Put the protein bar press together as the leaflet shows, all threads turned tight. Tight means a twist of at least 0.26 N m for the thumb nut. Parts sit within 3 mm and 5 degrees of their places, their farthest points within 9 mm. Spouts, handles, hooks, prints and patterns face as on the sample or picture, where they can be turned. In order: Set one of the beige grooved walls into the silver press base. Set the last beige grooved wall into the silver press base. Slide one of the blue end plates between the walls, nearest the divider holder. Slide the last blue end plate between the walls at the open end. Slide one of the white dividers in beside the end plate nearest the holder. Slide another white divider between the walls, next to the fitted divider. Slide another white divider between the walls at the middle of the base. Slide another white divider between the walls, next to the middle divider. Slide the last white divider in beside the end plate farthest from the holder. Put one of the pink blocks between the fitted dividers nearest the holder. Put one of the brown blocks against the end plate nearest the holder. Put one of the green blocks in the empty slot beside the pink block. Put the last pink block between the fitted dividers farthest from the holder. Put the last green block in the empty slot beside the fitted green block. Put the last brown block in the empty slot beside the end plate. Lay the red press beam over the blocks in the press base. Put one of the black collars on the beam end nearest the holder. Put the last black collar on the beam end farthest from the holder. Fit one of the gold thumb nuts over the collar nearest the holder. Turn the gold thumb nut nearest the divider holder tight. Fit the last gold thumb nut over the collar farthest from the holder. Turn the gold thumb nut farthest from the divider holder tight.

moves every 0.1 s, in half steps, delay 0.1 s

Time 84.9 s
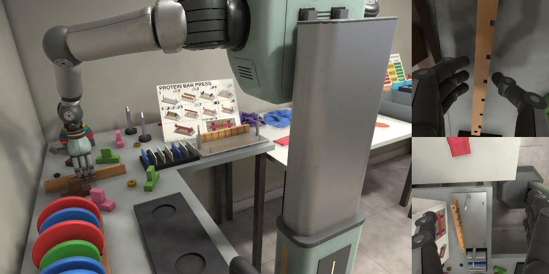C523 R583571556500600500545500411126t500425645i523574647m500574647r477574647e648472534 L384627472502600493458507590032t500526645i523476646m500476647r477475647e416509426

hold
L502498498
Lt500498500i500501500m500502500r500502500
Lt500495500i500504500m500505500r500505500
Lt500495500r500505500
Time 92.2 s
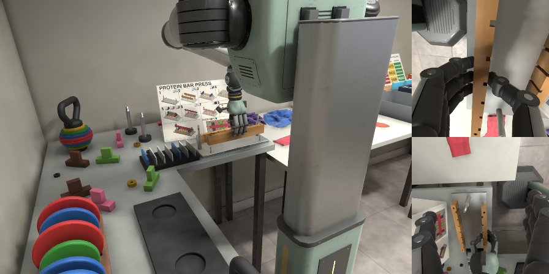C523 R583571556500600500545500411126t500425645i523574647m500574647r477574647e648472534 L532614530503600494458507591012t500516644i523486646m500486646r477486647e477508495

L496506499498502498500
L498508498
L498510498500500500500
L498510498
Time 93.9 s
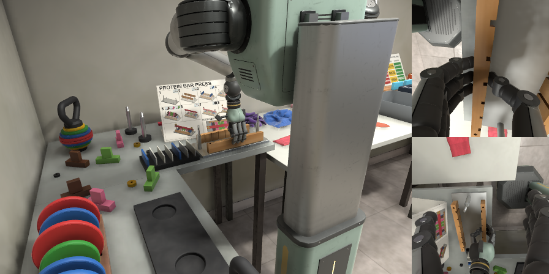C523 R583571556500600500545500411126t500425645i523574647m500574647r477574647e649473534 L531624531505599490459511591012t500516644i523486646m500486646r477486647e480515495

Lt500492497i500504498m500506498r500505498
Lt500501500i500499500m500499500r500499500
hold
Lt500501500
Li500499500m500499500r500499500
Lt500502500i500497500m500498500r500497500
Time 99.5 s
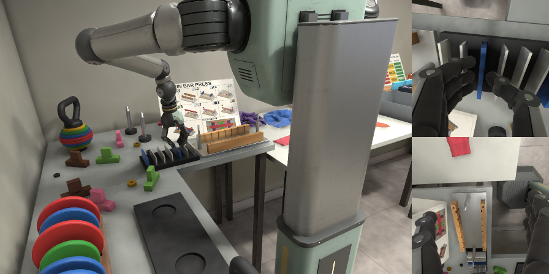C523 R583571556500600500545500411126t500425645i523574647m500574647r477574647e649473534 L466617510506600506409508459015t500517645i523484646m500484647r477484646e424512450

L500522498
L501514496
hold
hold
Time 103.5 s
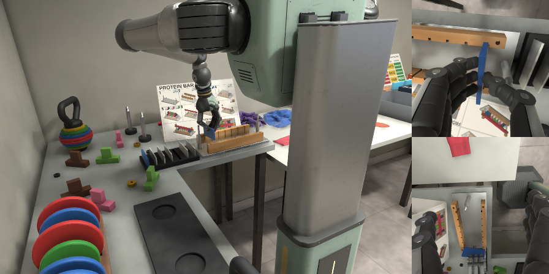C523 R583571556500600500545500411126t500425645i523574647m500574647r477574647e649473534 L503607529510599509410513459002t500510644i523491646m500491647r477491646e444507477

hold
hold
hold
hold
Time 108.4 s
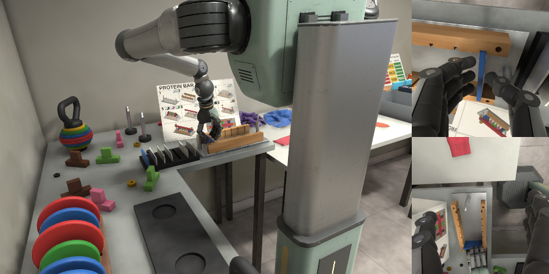C523 R583571556500600500545500411126t500425645i523574647m500574647r477574647e649473534 L502616528505598520410513460014t500517645i523485646m500485647r477485646e443513475

L452452428494506499500e445464448
L434462426494506499500e439468433
L415474433494504499500
L405482446494502499500
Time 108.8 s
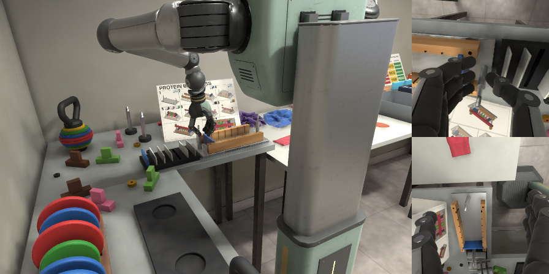C523 R583571556500600500545500411126t500425645i523574647m500574647r477574647e649473534 L492606515506598517408513463014t500517645i523485646m500485647r477485646e432505464

L397490457494500499500
L392494464494498501500
L391496468e468488425
L393498470496498499500e476488430
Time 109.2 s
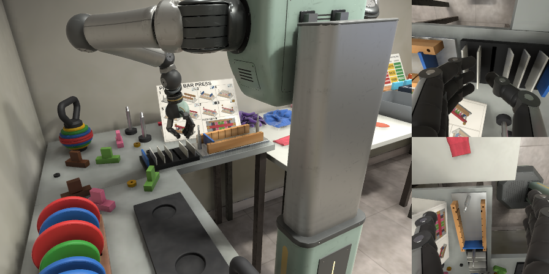C523 R583571556500600500545500411126t500425645i523574647m500574647r477574647e649473534 L470604505507599513408511463014t500517645i523485646m500485647r477485646e421502445

L389502472494496499500e479494436
L393506472e488498446
L405516474496498501500e489502462
L420528478496500501500e495508481
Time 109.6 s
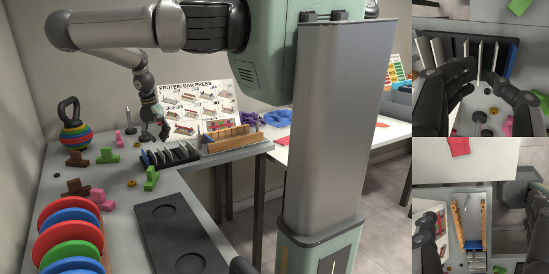C523 R583571556500600500545500411126t500425645i523574647m500574647r477574647e649473534 L447605498507599510409511461014t500517645i523485646m500485647r477485646e416501429

L453532487
L483530493
L500516498
hold
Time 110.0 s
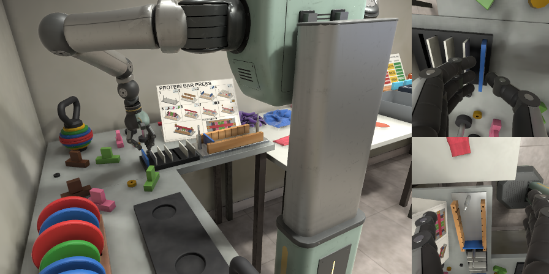C523 R583571556500600500545500411126t500425645i523574647m500574647r477574647e649473534 L435611495507599508409510460014t500517645i523485646m500485647r477485646e415503426

hold
hold
hold
hold
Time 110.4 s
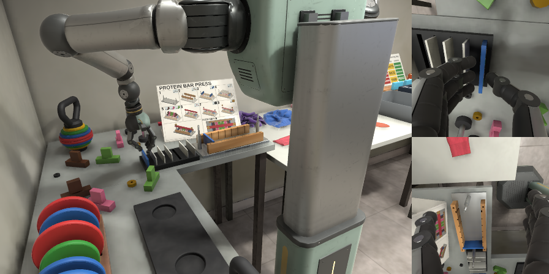C523 R583571556500600500545500411126t500425645i523574647m500574647r477574647e649473534 L436612495507599508409510460014t500517645i523485646m500485647r477485646e415503426

L502498500
hold
L502500498498500500500
L502500498
hold
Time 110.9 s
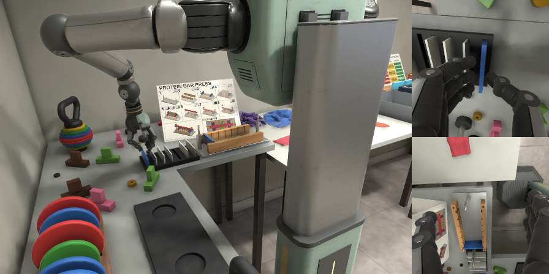C523 R583571556500600500545500411126t500425645i523574647m500574647r477574647e649473534 L436612496507599507409509460014t500517645i523485646m500485647r477485646e416503427

hold
L502510498500498500500
L500524498
L500532498500498502500
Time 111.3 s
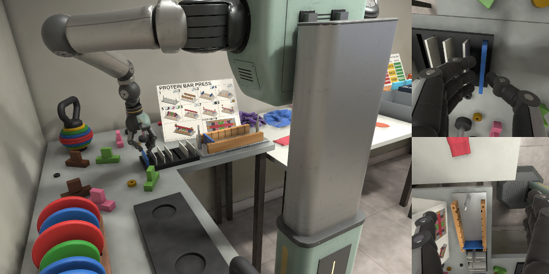C523 R583571556500600500545500411126t500425645i523574647m500574647r477574647e649473534 L436613496507600507409509460014t500517645i523485646m500485647r477485646e416504428

L500534498
L500530498
L500526498
L502514498500500500500
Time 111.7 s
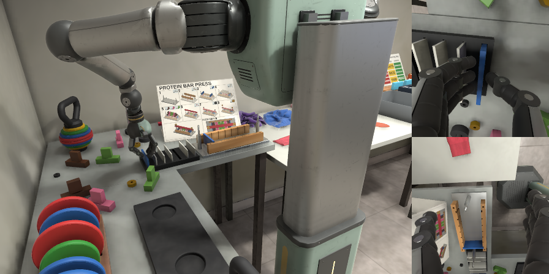C523 R583571556500600500545500411126t500425645i523574647m500574647r477574647e649473534 L436620495506600506409508459014t500517645i523485646m500485647r477485646e416507430

hold
hold
L500498498t500499500i500501500m500503499r500501500
Lt500496500i500504500m500506499r500504500
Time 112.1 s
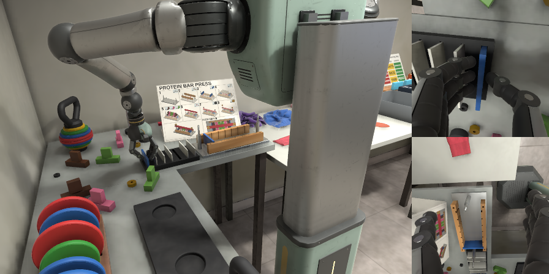C523 R583571556500600500545500411126t500425645i523574647m500574647r477574647e649473534 L436622495506600506409508459014t500517645i523485646m500485647r477485646e417508431

hold
Lt500496500i500504500m500505500r500504500
Lt500496500i500504500m500504500r500504500
Lt500501500i500504500m500499500r500504500
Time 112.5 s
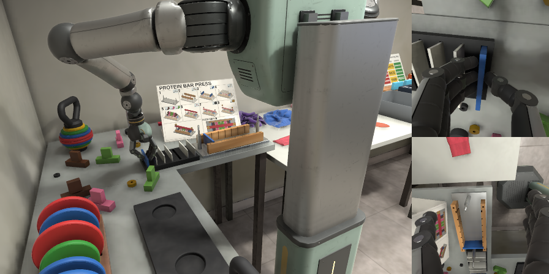C523 R583571556500600500545500411126t500425645i523574647m500574647r477574647e649473534 L436622496506600506409508459006t500514645i523488646m500490647r477488646e417508431

Li500504500r500505500
Lt500494498i500502499m500504499r500502499
Lt500481491i500507496m500511496r500507496
Lt500470483i500513494m500517493r500513493
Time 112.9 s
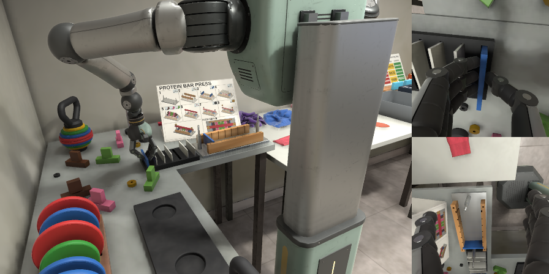C523 R583571556500600500545500411126t500425645i523574647m500574647r477574647e649473534 L436622496506600506409508459007t500515645i523491647m500490647r477491647e417508431

Lt500469481i500515493m500517492r500516492
hold
Lt500471482
Lm500518491
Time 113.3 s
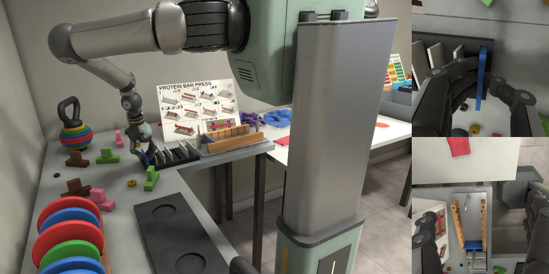C523 R583571556500600500545500411126t500425645i523574647m500574647r477574647e649473534 L436622496506600506409508459002t500511644i523491646m500491646r477491646e417508431

hold
L500496498
L500488498
L502478498
L504464499500506500500
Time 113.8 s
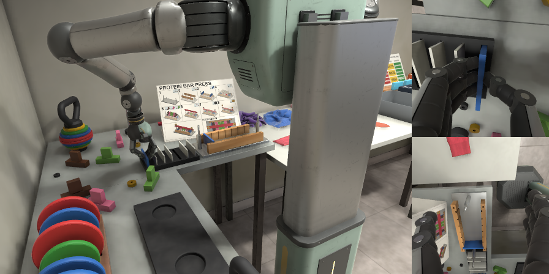C523 R583571556500600500545500411126t500425645i523574647m500574647r477574647e649473534 L436621496506600506409508459002t500511644i523491646m500491646r477491646e416508430

L506454499500514500500
Re493500503 L510450499500522498500e498472500
L516454500500528498500
L516458500500530498500
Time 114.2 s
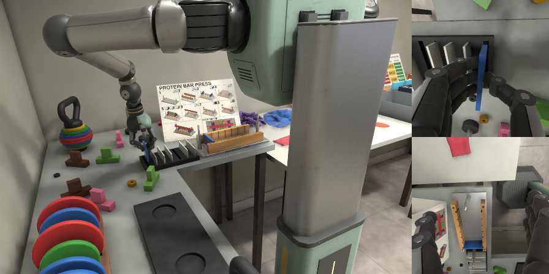C523 R583571556500600500545500411126t500425645i523574647m500574647r477574647e649473534 L437612496508600506405509470002t500511644i523491646m500491646r477491646e416503429

L516460500502532500500
L514468498500528500500
L512474500500524498500
L508482499500518498500
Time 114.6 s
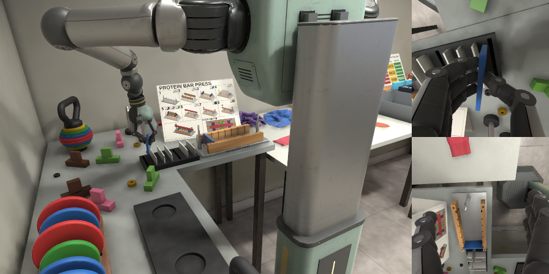C523 R583571556500600500545500411126t500425645i523574647m500574647r477574647e649473534 L440604496510599504401510492002t500511644i523491646m500491646r477491646e416499429

L504490499500510500500
L502494498500504500500
L502498498500502500500
hold
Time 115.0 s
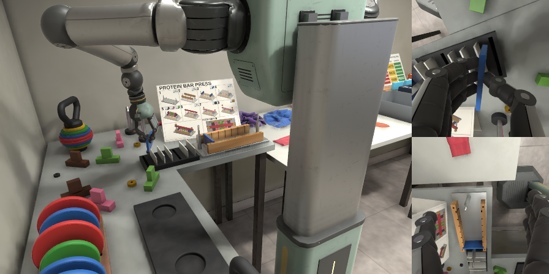C523 R583571556500600500545500411126t500425645i523574647m500574647r477574647e649473534 L441602496511599503401511499002t500511644i523491646m500491646r477491646e416498429

Lt500472483
B501500499
B505497489
B512491471
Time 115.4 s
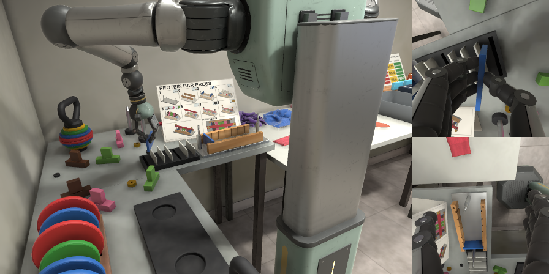C523 R583571556500600500544500410126t500425645i523574647m500574647r477574647e649473534 L441602497511599503401511500002t500511644i523491646m500491646r477491646e416498429

B518486456
B521484449
B519486453
B514490468
